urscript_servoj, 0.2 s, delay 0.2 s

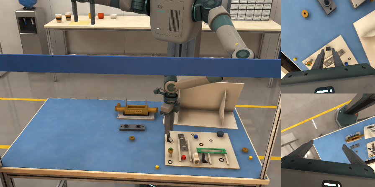R joints 112 80 -80 127 -67 112 -128, 384 -436 519, 0 0 -100, 0 100 0, 128. L joints 63 44 -93 102 -114 73 -26, 546 250 76, 0 0 -100, -100 -4 0, 32. Torso joints 929. Base. Camera 1619 788 889, -74 -49 -45, -55 83 0
servoj([1.9496, 1.3979, -1.3936, 2.2125, -1.1687, 1.9611, -2.2407]) # right
rq_move(0) # right
servoj([1.1013, 0.7751, -1.6177, 1.7751, -1.9926, 1.2782, -0.4583]) # left
rq_move(192) # left
set_torso([0.929])
set_base([0.000, 0.000, 0.0000])

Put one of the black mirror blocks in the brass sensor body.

servoj([1.0927, 0.7694, -1.6187, 1.7660, -1.9987, 1.2727, -0.4511]) # left
set_base([0.000, 0.000, -0.0005])
